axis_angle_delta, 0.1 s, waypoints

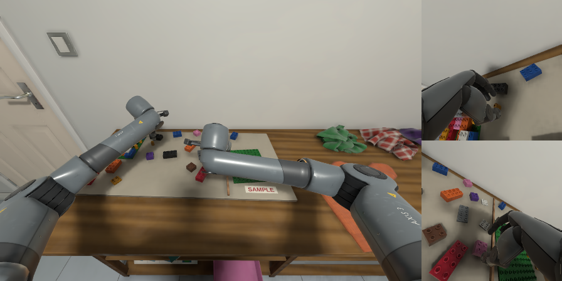R 569 -5 69, 0 0 -100, 96 -29 0, 26, tips 17 17 124, 26 75 124, 6 44 75, -13 40 67. L 720 321 76, -1 0 -100, -89 -46 1, 28, tips 17 -25 124, 26 -69 125, 6 -69 125, -13 -40 67. Base. Head 3 38. Camera 137 4 506, 79 4 -61, 5 -100 0

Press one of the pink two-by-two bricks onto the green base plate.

right position: 0.0 0.0 0.0; rotation: 0.78 -0.31 0.55 0.1; gripper: 2.7; thumb: 0.0 0.0 0.0; index: 0.0 0.0 0.0; middle: 0.0 0.0 -0.1; ring: 0.0 0.0 0.0
left position: 0.4 1.4 -0.9; rotation: 0.43 -0.38 0.82 1.2; gripper: 2.8; thumb: 0.0 0.1 0.0; index: 0.0 0.0 0.0; middle: 0.0 0.0 0.0; ring: 0.0 0.1 -0.1
base: 0.0 0.0 0.0
head: -0.5 0.0
